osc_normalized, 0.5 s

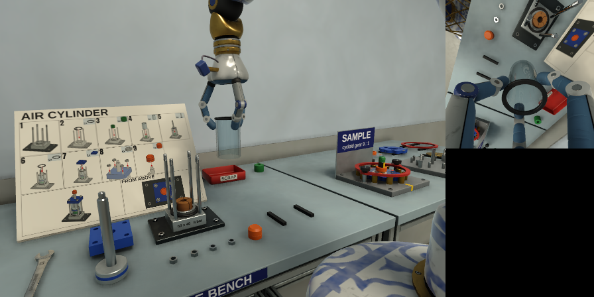R 516 30 1070, 0 0 -100, 100 -9 0, 51, tips 0 -26 146, 32 18 147, -33 18 146. Base. Camera 25 334 1126, 85 -49 -20, -51 -86 -4

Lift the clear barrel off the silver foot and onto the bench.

[0.001, -0.008, -0.639, 0.000, 0.000, 0.000, 0.48, 0.000, 0.000, 0.000, 0.000, 0.000, 0.000, 0.000, 0.000, 0.000, 0.000, 0.000, 0.000]
